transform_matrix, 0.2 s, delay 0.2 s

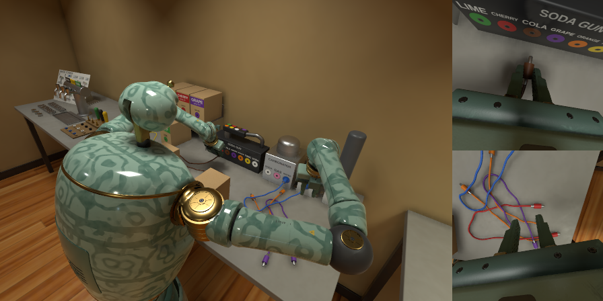R 496 -389 203, 24 8 -97, 35 -94 1, 29. L 645 135 83, 51 0 -86, 0 -100 0, 17. Base. Camera -185 -503 732, 70 50 -51, 60 -80 4
right matrix: 0.908 0.347 0.236 0.496 0.338 -0.938 0.077 -0.389 0.248 0.010 -0.969 0.203; gripper: 0.029
left matrix: 0.863 -0.004 0.506 0.645 -0.006 -1.000 0.001 0.135 0.506 -0.004 -0.863 0.083; gripper: 0.017
base: 0.000 0.000 0.000

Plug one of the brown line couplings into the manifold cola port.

left matrix: 0.861 -0.006 0.508 0.662 -0.007 -1.000 0.000 0.135 0.508 -0.004 -0.861 0.065; gripper: 0.000
